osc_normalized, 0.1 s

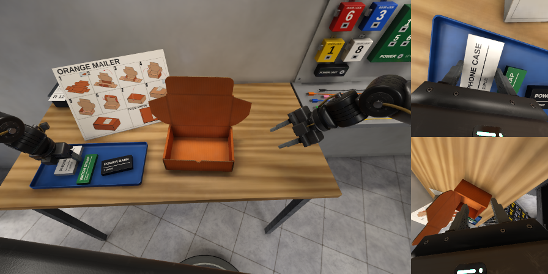R 555 -186 167, 10 59 -80, -71 -52 -47, 51. L 460 595 21, 23 5 -97, 20 -98 0, 69. Base. Head 7 53. Camera 124 9 696, 60 7 -79, 12 -99 0

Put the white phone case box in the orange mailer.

[0.000, 0.000, 0.000, 0.000, 0.000, 0.000, 0.08, 0.003, 0.000, 0.073, 0.000, 0.000, 0.000, -0.16, 0.000, 0.000, 0.000, 0.000, 0.000]
